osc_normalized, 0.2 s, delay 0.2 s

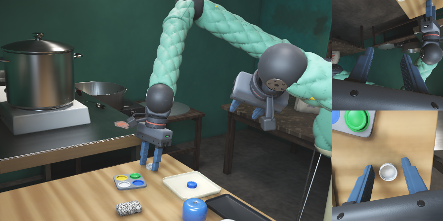R 816 -373 15, 17 0 -98, 0 -100 0, 44. L 809 -57 265, -46 -62 -63, 63 -73 27, 44. Camera 1543 401 507, -69 -67 -29, -71 71 4

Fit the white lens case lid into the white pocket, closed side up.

[-0.001, -0.003, 0.001, 0.002, 0.006, 0.000, 0.56, 0.000, 0.000, 0.000, 0.000, 0.000, 0.000, 0.19]
